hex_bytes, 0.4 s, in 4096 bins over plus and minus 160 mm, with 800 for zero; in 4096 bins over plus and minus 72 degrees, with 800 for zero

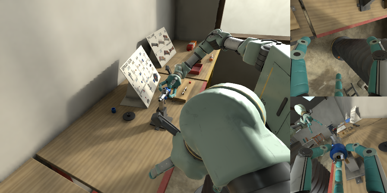R 90 479 743, -46 -1 -89, -45 86 23, 41, tips 0 -28 146, 25 14 146, -25 15 147. L 77 353 231, -2 92 39, 21 -37 90, 142, tips 0 82 147, 71 -41 147, -71 -41 147. Base. Camera 644, -3 57 82, 100 6 0

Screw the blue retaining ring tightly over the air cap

7FE7F97F58027F139EAE78007ED7FF81480A801800800800800800800800800800000800800800800800800800800800800800800
